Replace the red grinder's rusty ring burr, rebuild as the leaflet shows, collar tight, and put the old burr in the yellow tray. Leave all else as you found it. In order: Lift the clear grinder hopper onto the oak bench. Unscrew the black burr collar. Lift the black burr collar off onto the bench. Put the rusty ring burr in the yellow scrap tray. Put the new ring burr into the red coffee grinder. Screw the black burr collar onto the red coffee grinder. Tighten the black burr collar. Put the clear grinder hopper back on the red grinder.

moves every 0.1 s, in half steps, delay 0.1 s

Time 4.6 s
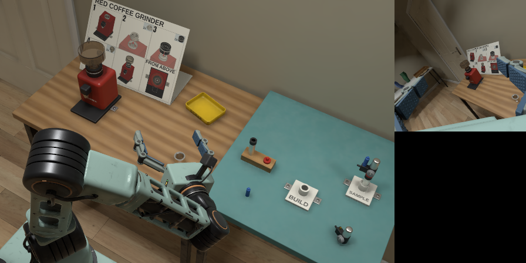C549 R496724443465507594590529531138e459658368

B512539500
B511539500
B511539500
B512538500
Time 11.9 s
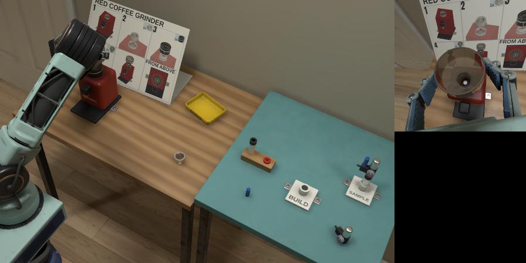C549 R424786583512566574599500484091e448684471

R500500500500500500490
R500500500500500500490
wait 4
R500482502
R504464499
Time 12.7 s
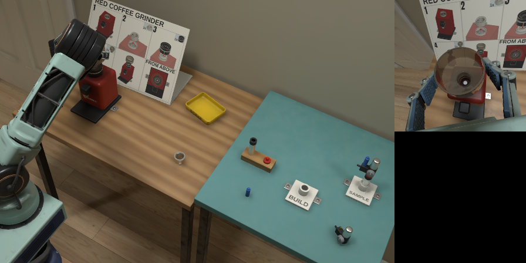C549 R424786583512566574599500484090e448684471

R527456489500504500500
R553464478500506500500
R573496469500508500500
R580530464500510500500
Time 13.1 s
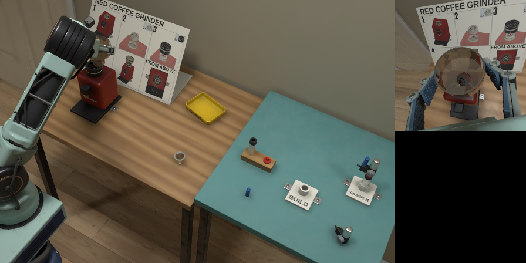C549 R432778580514566574598500482090e444677464

R582552465500512500500
R578562466500514500500
R569568468500516500500
R564572472500516500500
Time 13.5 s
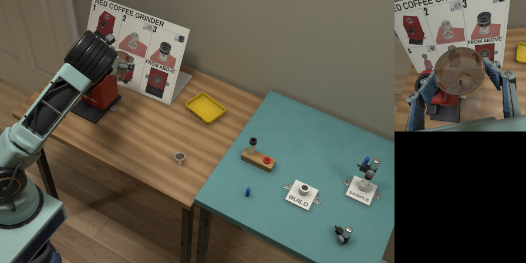C549 R449789572521566572596500472090e455683460

R560580473500516500500
R555584476500514500500
R545590480500512500500
R536592484500510500500
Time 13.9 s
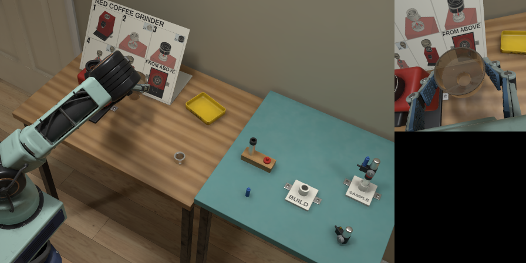C549 R462807567529566570592500462090e467697461

R523590488500508498500
R512584492500506498500
R503560496500504500500
R500536498
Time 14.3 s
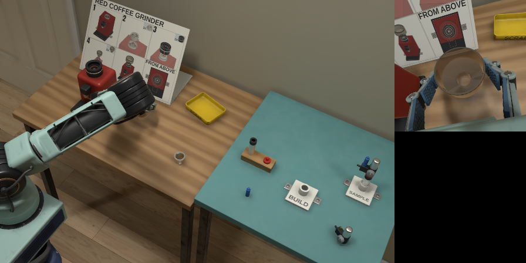C549 R466826565533566568590500457090e475716465

R500520500
R500512500
hold
hold
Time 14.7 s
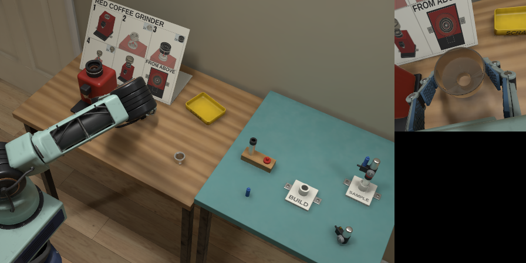C549 R466830565533565568590500456090e476721466

R500504498500500502522
hold
hold
hold
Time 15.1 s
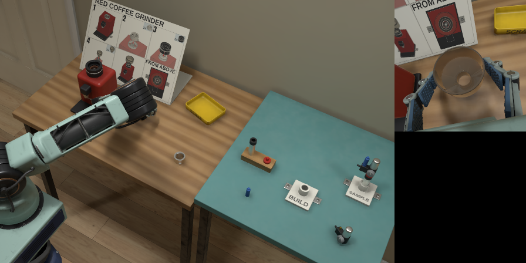C549 R467830565533566568590500456102e476721466

hold
hold
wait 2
R498484500
R498464500498500500500
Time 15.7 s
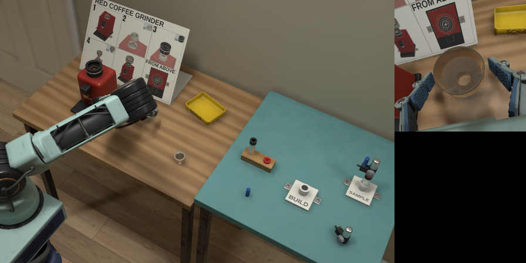C549 R466830565533566568590500456113e476721465

R500440500496494501500
R498428502493486503500
R498432502487476506500
R493446503480466508500
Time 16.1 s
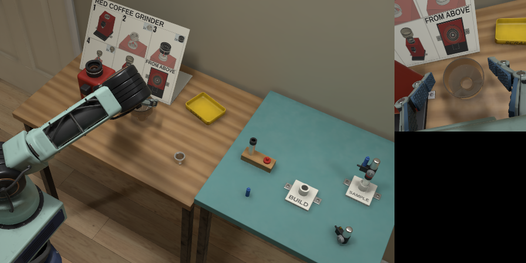C549 R466817565527569567593500463113e473708462

R489452504478464508500
R485456505476466508500
R482458509477472506500
R483456513481478503500e361440569
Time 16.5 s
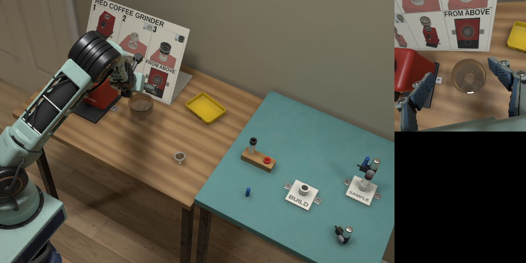C549 R463807565506580559599501488113e456687465

R482458511479482502500e383466557
R478462508473486503500e392486557
R469458512465490500500e393498557
R458456516462500499500
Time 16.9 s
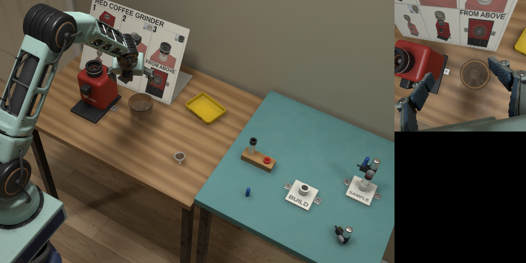C549 R459798568497589545600503501113e430678478

R454460518459516500500
R447462522459528500500
R436462528462536499500
R427470533467534500500
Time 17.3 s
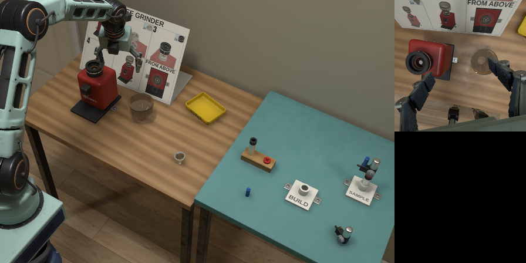C549 R448788572500598518599503487113e411682489

R424480534477526502500
R426494535484520501500e447556545
R424510536489512502500e428568545
R428526535494504501500e430568538
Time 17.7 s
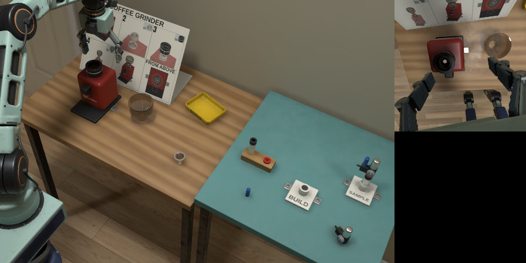C549 R432783580501600502595500468113e400692499

R462534519e461544521
R489532506e486520510
Re497506504
R500506500
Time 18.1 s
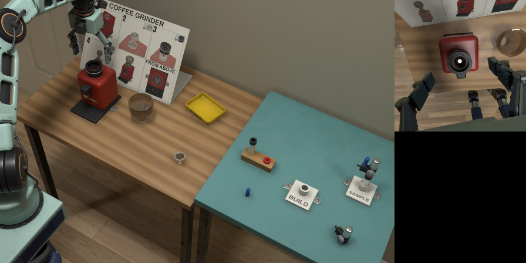C549 R424789583501600500595499468113e390702504

hold
hold
hold
R502520500500500500460
R504538503
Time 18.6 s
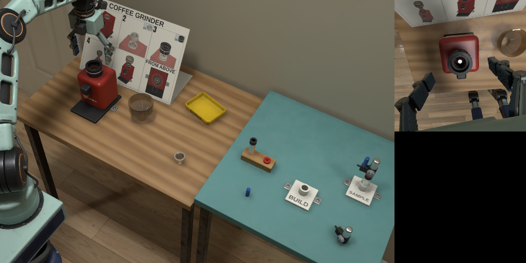C549 R424789583500600500595500468113e390702504

R502550502
R500550500
R500540498
R500526500
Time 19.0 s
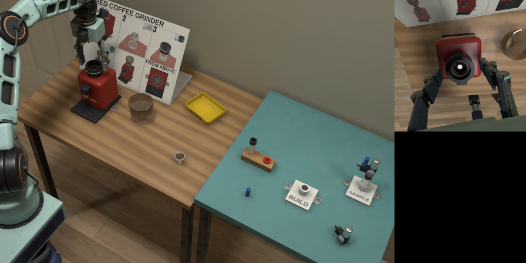C549 R424799583500600500595500468073e390706506

R500512500
hold
hold
R500500500500500500460
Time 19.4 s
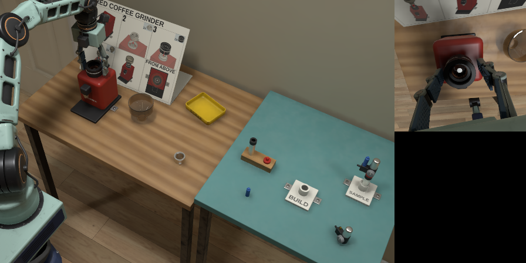C549 R424803583500600500595500468073e390708507

R500500500500500500460
R500500500500500500460
R500500500500500500460
R502500500500500500490
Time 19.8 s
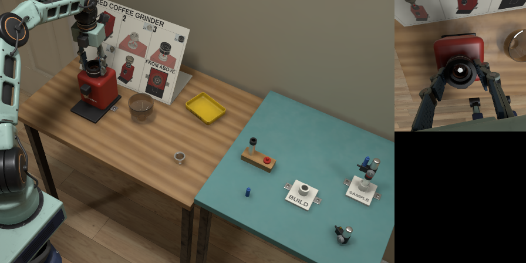C549 R424803583500600500595500468059e390707507

R502500500500500500490
R502500500500498500490
R502500500500482500500
R502500500500462500500
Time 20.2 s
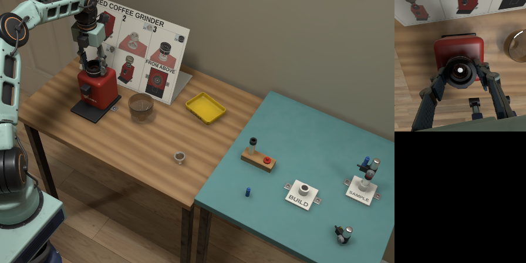C549 R424803583500600500595500470058e390708507

R502500500500444500500
R502500500500434500500
R502500500500418500500
R502500500500404500500
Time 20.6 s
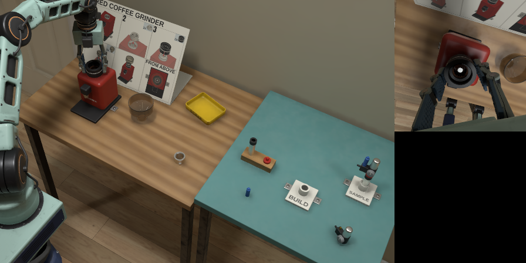C549 R424803583500600500599500514058e392706506

R502500500500396500500
R502500500500392500500
R502500500500390500500
R502500500500390500500
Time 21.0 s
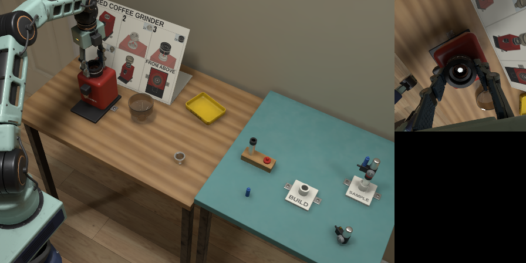C549 R424802583500600500567500574058e396703505

R502500500500390500500
R502500500500392500500
R502500500498392500500
R502500500498390500500
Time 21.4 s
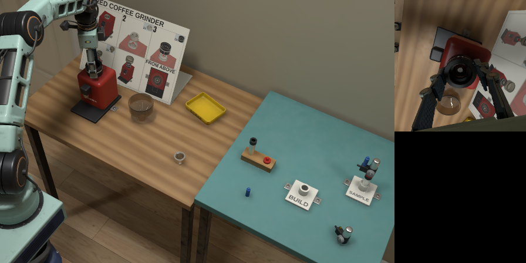C549 R424802583500600501480499598058e402701504

R502500500498392500500e519500497
R502500500498390500500
R502500500498390500500
R502500500498392500500
